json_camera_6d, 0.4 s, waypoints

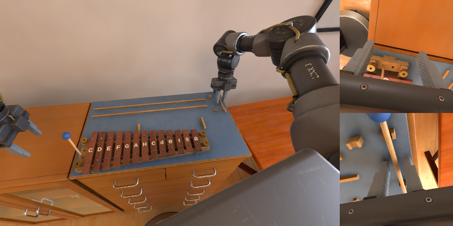R 264 -66 775, 3 82 58, 99 -9 9, 23. L -450 96 478, 0 65 76, -13 -75 65, 70. Base. Camera 1523, 0 -65 -76
{"right": {"position": [0.264, -0.066, 0.775], "rotation": [-0.124, -0.570, 0.812, 0.992, -0.094, 0.086], "gripper": 0.023}, "left": {"position": [-0.450, 0.096, 0.478], "rotation": [-0.992, 0.093, -0.084, -0.126, -0.752, 0.647], "gripper": 0.070}, "base": [0.000, 0.000, 0.000]}

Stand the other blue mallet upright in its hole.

{"right": {"position": [0.264, -0.065, 0.775], "rotation": [-0.125, -0.571, 0.811, 0.992, -0.094, 0.086], "gripper": 0.000}, "left": {"position": [-0.450, 0.096, 0.478], "rotation": [-0.992, 0.093, -0.084, -0.126, -0.752, 0.647], "gripper": 0.070}, "base": [0.000, 0.000, 0.000]}
